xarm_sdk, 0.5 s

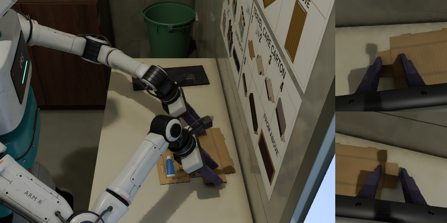R 624 -161 33, 57 4 -82, -3 -100 -7, 45. L 634 59 19, 58 -1 -82, -3 -100 0, 45. Base. Camera 356 -806 853, 14 75 -65, 98 -18 1
right.set_servo_cartesian([624.5, -160.7, 32.6, -175.4, -34.9, -4.2])
right.set_gripper_position(297)
left.set_servo_cartesian([633.7, 58.9, 18.9, -179.7, -35.4, -2.0])
left.set_gripper_position(297)
base.move(0.0, 0.0, 0.0)

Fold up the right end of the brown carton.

right.set_servo_cartesian([625.8, -150.4, 16.6, -175.6, -34.8, -4.2])
left.set_servo_cartesian([635.8, 59.9, 6.0, -179.7, -34.9, -2.0])
left.set_gripper_position(299)
